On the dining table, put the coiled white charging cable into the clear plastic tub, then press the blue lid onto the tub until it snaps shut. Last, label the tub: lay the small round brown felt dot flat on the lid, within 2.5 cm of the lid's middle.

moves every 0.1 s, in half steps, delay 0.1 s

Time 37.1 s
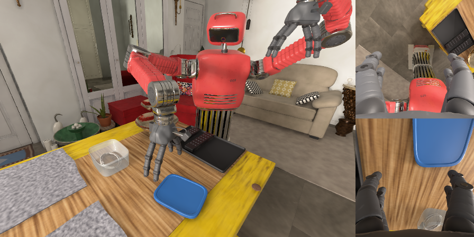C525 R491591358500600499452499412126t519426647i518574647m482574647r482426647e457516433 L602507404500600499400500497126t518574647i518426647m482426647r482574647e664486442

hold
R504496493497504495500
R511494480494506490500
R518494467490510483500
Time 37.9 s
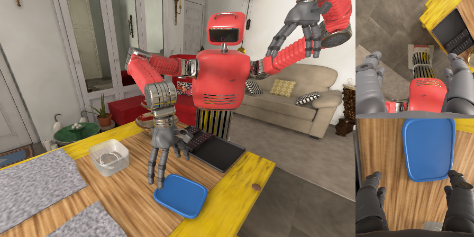C525 R497590349514598488444498417126t519426647i518574647m482574647r482426647e458518431 L602507404500600499400500497126t518574647i518426647m482426647r482574647e664486442

R526494453481516475500
R527494455483514477500
R524494458484512480500
R520494468488510483500
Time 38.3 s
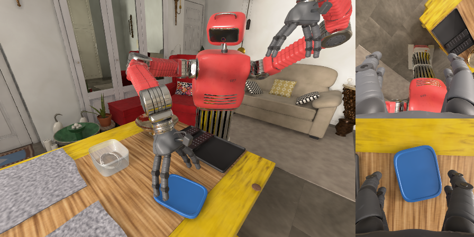C525 R503589337529592474435499424126t519426647i518574647m482574647r482426647e459523430 L602507404500600499400500497126t518574647i518426647m482426647r482574647e664486442

R511496480491506488500
R504496491
R500496498
hold
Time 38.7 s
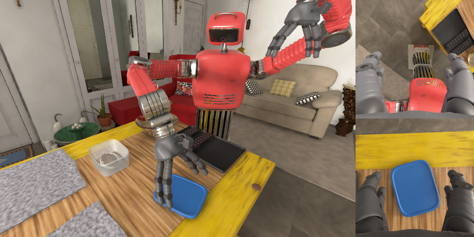C525 R506589332536587466431500427126t519426647i518574647m482574647r482426647e459526429 L602507404500600499400500497126t518574647i518426647m482426647r482574647e664486442

hold
hold
Re504484501
R501496502e511468498
Re513466499
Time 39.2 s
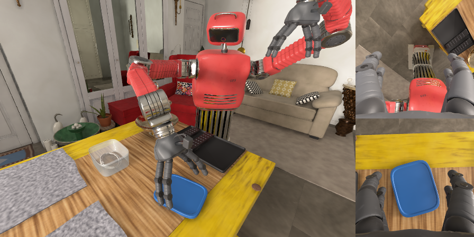C525 R506589332536587466431500427126t519426647i518574647m482574647r482426647e459525429 L601507404500600499400500497126t518574647i518426647m482426647r482574647e664486442

Re513472497
Re515472495
Re517468498
Re517470496
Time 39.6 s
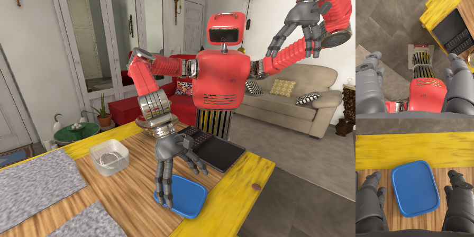C525 R506589332536587466431500427126t519426647i518574647m482574647r482426647e462518429 L602507404500600500400500497126t518574647i518426647m482426647r482574647e664486442

Re517474496 Le501498502
Re521474497
hold
hold
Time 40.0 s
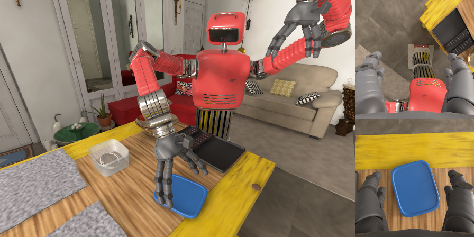C525 R506589332536587466431500427126t519426647i518574647m482574647r482426647e466512428 L602507404500600499400500497126t518574647i518426647m482426647r482574647e664486442

hold
hold
hold
R500514500498502500500
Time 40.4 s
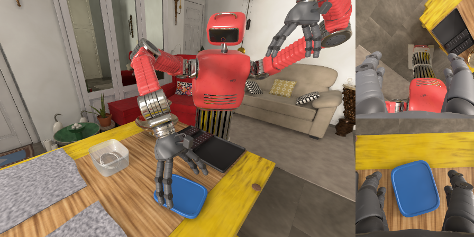C525 R506589332536587466431500427126t519426647i518574647m482574647r482426647e467511428 L602507404500600499400500497126t518574647i518426647m482426647r482574647e664486442

R500532500e491528496
R500536502e490534498
R500526502e493526496
R501508502
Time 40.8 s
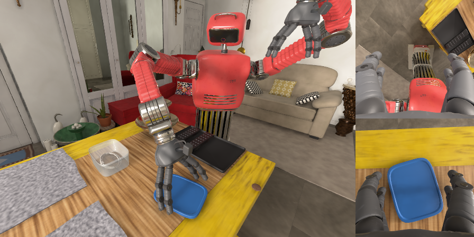C525 R506595332536587466431500428126t519426647i518574647m482574647r482426647e465516427 L601507404500600500400500497126t518574647i518426647m482426647r482574647e664486442

hold
hold
Rt500502500i500498500m500498500r500502500
Rt500505500i500494500m500495500r500505500
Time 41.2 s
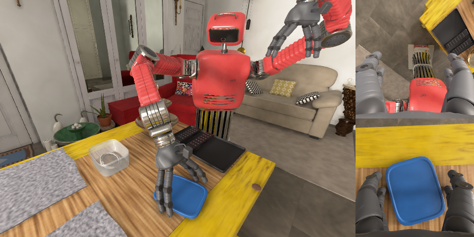C525 R506596332536587465431500428126t519426647i518574647m482574647r482426647e465517427 L602507404500600499400500497126t518574647i518426647m482426647r482574647e664486442

Rt500508500i500491500m500492500r500509500
Rt500510500i500490500m500489500r500511500
Rt500501500i500498500m500496501r500504501
Rt500505501i500492502m500489503r500511503
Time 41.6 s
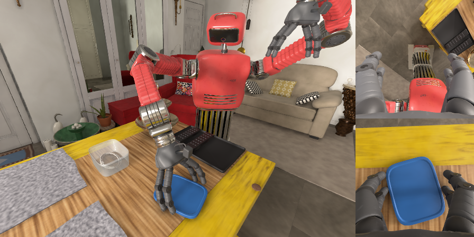C525 R506596332536587465431500428112t519436647i518564647m482567646r482433646e465517427 L602507404500600499400500497126t518574647i518426647m482426647r482574647e664486442

Rt500509502i500485503m500482504r500519504
Rt500514502i500479503m500477504r500524504
Rt500510502m500477503
Rt500507500i500489500m500476502r500525503
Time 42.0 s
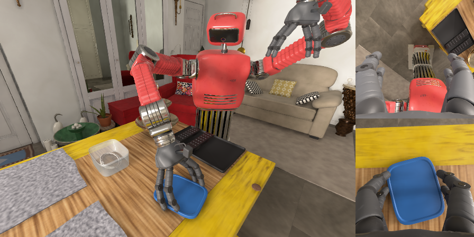C525 R506596332536587465431500428087t519446649i518549650m482565648r482434647e465517427 L602507404500600499400500497126t518574647i518426647m482426647r482574647e664486442

hold
hold
Rt500499500i500501500m500478503r500523503
Rt500488497i500519496m500496499r500506499
Rt500489498i500519497r500507499
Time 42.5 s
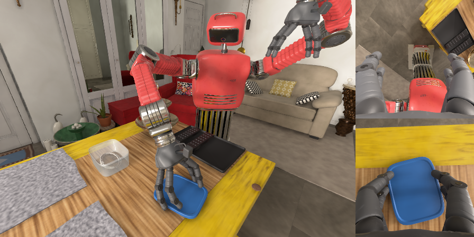C525 R506596332536587465431500428075t519450649i518542650m482564647r482434647e465517427 L602507404500600499400500497126t518574647i518426647m482426647r482574647e664486442

Rt500491498m500494499r500508499
Rr500509500
R497498503m500491501r500510501
R489498514502498500500m500490502r500511502
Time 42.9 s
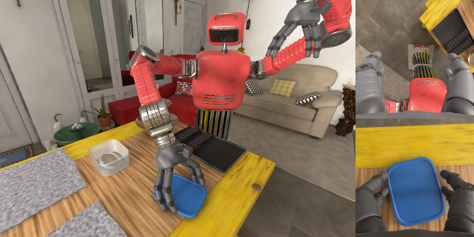C525 R506596332536587465431500428104t519439647i518560647m482566645r482434645e465517427 L602507404500600499400500497126t518574647i518426647m482426647r482574647e664486442

R480498526505496503500r500512503e474506514
R473498537505494505500m500488503r500513503e462506522
R470498540506494508500m500487503r500513503e463502524
R467498544506494508500m500486504r500514503e464502522
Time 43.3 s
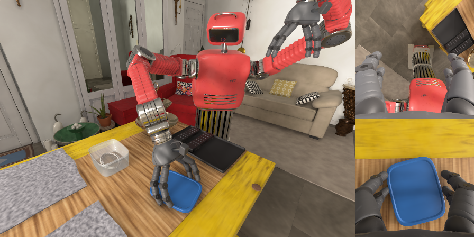C525 R502596337535588468433500426105t519439647i518560647m482566644r482435645e460517430 L601507404500600499400500497126t518574647i518426647m482426647r482574647e664485442

R467498544506494508500m500485504r500515503e464506522
R468498542506494508500m500484503r500516503e465508525
R468498542506494508500m500483503r500517503e468506523
R473498537507496506500m500482503r500517503e473512520
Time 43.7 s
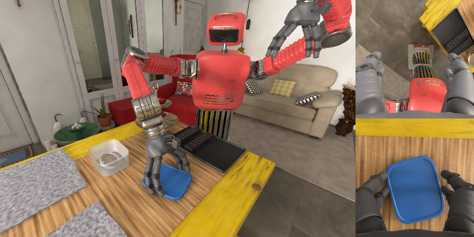C525 R494596347530592475436500423105t519439647i518560647m482566646r482435645e450518437 L602507404500600499400500497126t518574647i518426647m482426647r482574647e664485442

R481498528505496505500t500497500i500504500m500484504r500515504e478516515
R488498516t500494500i500507500m500488504r500511505
Rt500491500i500510500m500492505r500507506
Rt500493501i500510500m500497505r500503505
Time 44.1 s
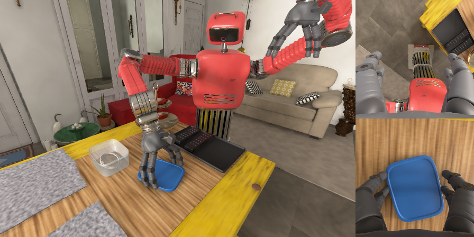C525 R491596352528593478438500421111t519436647i518563647m482566646r482434646e447520440 L601507404500600499400500497126t518574647i518426647m482426647r482574647e664485442

Rt500493500m500498504r500502504
Rm500499503r500501502
Ri500501500m500500501r500500501
Rm500501500r500499500
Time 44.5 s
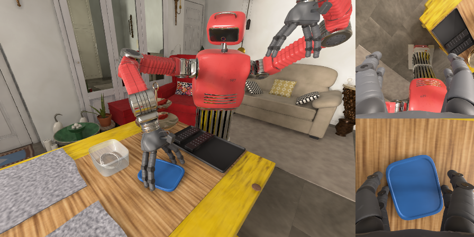C525 R491596352528593478438500421126t519427647i518574647m482567650r482433650e447520440 L602507404500600499400500497126t518574647i518426647m482426647r482574647e664485442

Rm500502499r500497499
R500494502502498500500m500503498r500497498
R497484503503496505500m500504498r500496498
R497480503506492512500m500505497r500496497
R497484503510488517500r500496498
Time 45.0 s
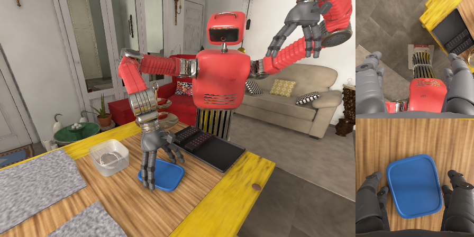C525 R490595352527594480439500420126t519426647i518574647m482570649r482430649e448519439 L601507404500600500400500497126t518574647i518426647m482426647r482574647e664485442

R497490503513484522500
R495492505515482524500r500498499
R494492507514484526500
R495492505513486524500
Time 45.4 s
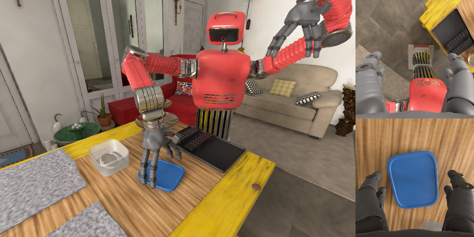C525 R489593353514599491449500414126t519426647i518574647m482573647r482426647e455516434 L602507404500600499400500497126t518574647i518426647m482426647r482574647e664485442

R497492503510488517500e529502482
R497496503506492512500e513510489
R497496503503496507500
hold
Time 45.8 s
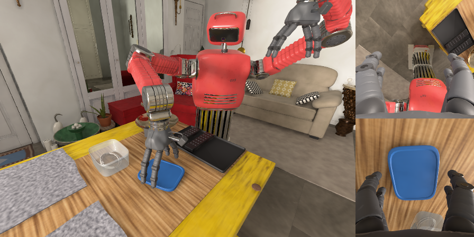C525 R488593354501600499457500410126t519426647i518574647m482574647r482426647e460516430 L602507404500600499400500497126t518574647i518426647m482426647r482574647e664485442

R501496502
hold
hold
hold
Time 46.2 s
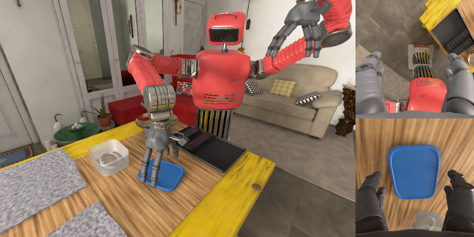C525 R488592354500600500457500410126t519426647i518574647m482574647r482426647e460516430 L602507404500600499400500497126t518574647i518426647m482426647r482574647e664485442

R500512502500498500500
R500524502
R500526502
R500520502
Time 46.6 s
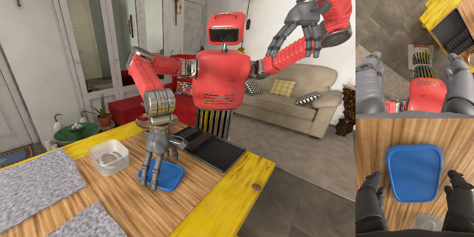C525 R488596354500600500458500409126t519426647i518574647m482574647r482426647e460518430 L601507404500600499400500497126t518574647i518426647m482426647r482574647e664485442

R500512502
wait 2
Rt500502500i500498500m500498500r500502500
Rt500506500i500495500m500495500r500506500
Rt500509500i500491500m500492500r500509500
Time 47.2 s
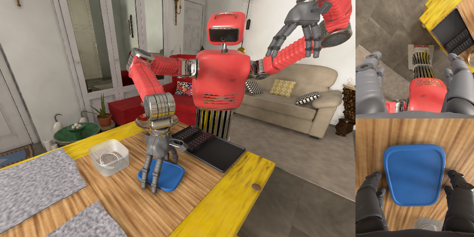C525 R488598354500600500458500409126t519426646i518574647m482574647r482426646e461519429 L602507404500600499400500497126t518574647i518426647m482426647r482574647e664485442

Rt500511500i500488500m500489500r500511500
Rt500512500i500488500m500488500r500512500
Ri500494500m500495500r500506500
Rt500502501i500497501m500497501r500503501
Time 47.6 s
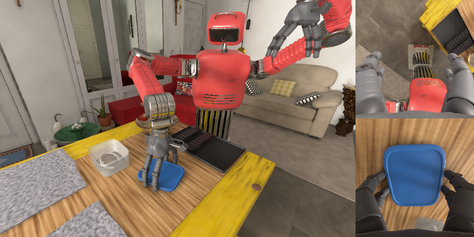C525 R488598354500600500458500409113t519436646i518565646m482565646r482436646e461519429 L602507404500600499400500497126t518574647i518426647m482426647r482574647e664485442

Rt500508504i500480504m500480504r500520504
Rt500519504i500462502m500461502r500537502
R500500502t500530503i500450498m500450498r500550498
Ri500453498
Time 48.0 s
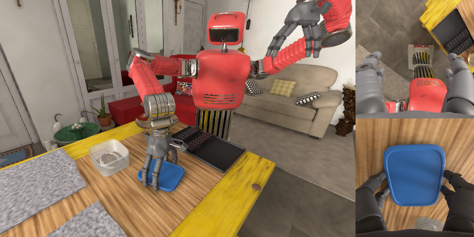C525 R488598354500600500458500409111t519436647i518563647m482563647r482436647e461519429 L602507404500600499400500497126t518574647i518426647m482426647r482574647e664485442

hold
Rm500453498
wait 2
R500490502
R500476502
R500460500
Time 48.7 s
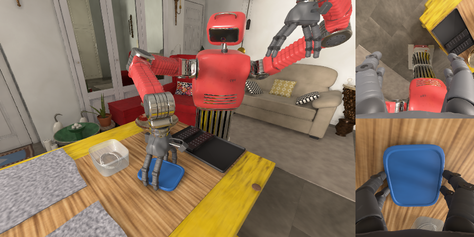C525 R487597354500600500458500409109t519436648i518562647m482562647r482437647e460519429 L602507404500600499400500497126t518574647i518426647m482426647r482574647e664485442

R501456502
R500458502
R500468502
R500482502
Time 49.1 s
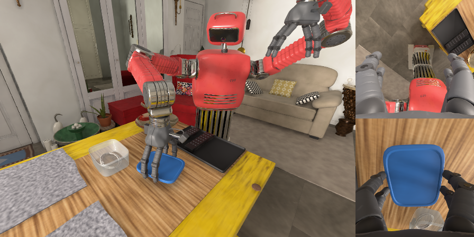C525 R487589354500600500458500409109t519436648i518562647m482562647r482437647e460516430 L602507404500600499400500497126t518574647i518426647m482426647r482574647e664485442

hold
hold
R498474501500502498500
R489450504500506498500
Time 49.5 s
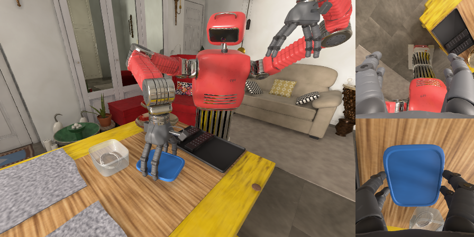C525 R487588354500600500458500409109t519436648i518562647m482562647r482437647e460515431 L602507404500600499400500497126t518574647i518426647m482426647r482574647e664485442

R460440511500512500500
R429446520500518502500e466476533
R406464525500520500500e456484537
R397484529502518500500e452500540
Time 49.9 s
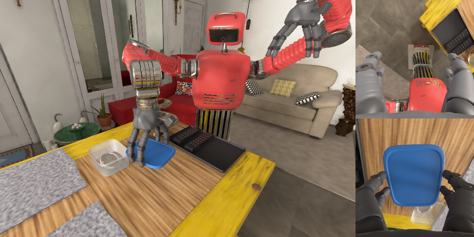C525 R477576357500600500449500414109t519436648i518562647m482562647r482437647e456510435 L602507404500600500400500497126t518574647i518426647m482426647r482574647e664486442

R395498529502518500500e454508537
R395502529500518500500e452520536
R397504529500518500500e454526538
R405504527500520500500
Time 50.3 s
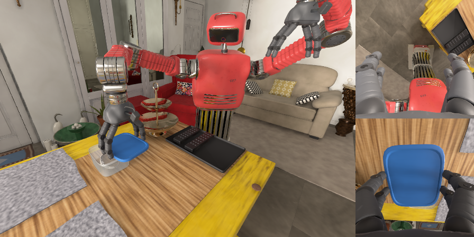C525 R454576363501600500437501422109t519436648i518562647m482562647r482437647e445512444 L602507404500600499400500497126t518574647i518426647m482426647r482574647e664486442

R425502521500516502500
R451502515500510502500
R474500506
hold
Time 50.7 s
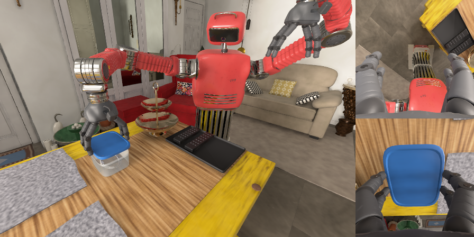C525 R439578367501600500430500429109t519436648i518562647m482562647r482437647e439515449 L602507404500600499400500497126t518574647i518426647m482426647r482574647e664485442

Rt500528501r500550497
hold
R501500502
R501514504
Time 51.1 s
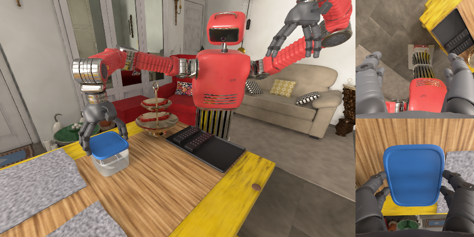C525 R439578367500600500430500429109t519436648i518562647m482562647r482437647e439516449 L602507404500600499400500497126t518574647i518426647m482426647r482574647e664485442

R501526504499502498500
R500524502
R500518502
R500512502
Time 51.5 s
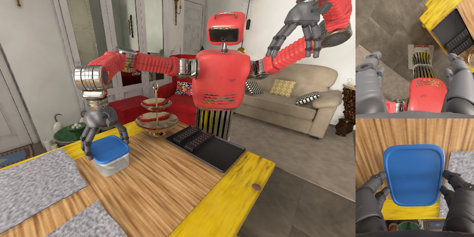C525 R439583367501600499429501430109t519436648i518562647m482562647r482437647e438517450 L601507404500600499400500497126t518574647i518426647m482426647r482574647e664485442

R500512502
R500514502
R500514502
R500520502
